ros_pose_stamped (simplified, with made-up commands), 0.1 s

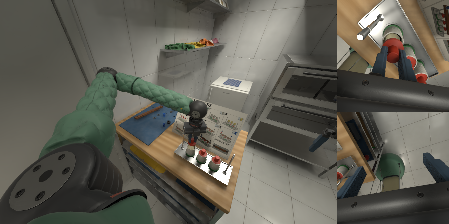R 670 -214 1200, 0 0 -100, 0 -100 0, 110. L 545 251 1042, 0 0 -100, 72 -69 0, 21. Base. Head 42 34. Camera 129 60 1542, 61 55 -57, 67 -74 -1
right_pose: {position: {x: 0.6696, y: -0.2141, z: 1.2002}, orientation: {x: -1.000, y: 0.000, z: 0.001, w: 0.000}}
right_gripper: {position: 0.1100}
left_pose: {position: {x: 0.5450, y: 0.2510, z: 1.0418}, orientation: {x: -0.920, y: -0.393, z: 0.000, w: 0.000}}
left_gripper: {position: 0.0208}
base: {forward: 0.0000, left: 0.0000, turn_left: 0.000}
head: {pan: 0.733, tilt: 0.597}

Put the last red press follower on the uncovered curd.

right_pose: {position: {x: 0.6697, y: -0.2141, z: 1.2001}, orientation: {x: -1.000, y: 0.001, z: 0.001, w: 0.000}}
left_pose: {position: {x: 0.5448, y: 0.2515, z: 1.0244}, orientation: {x: -0.920, y: -0.393, z: 0.001, w: 0.000}}
left_gripper: {position: 0.0170}
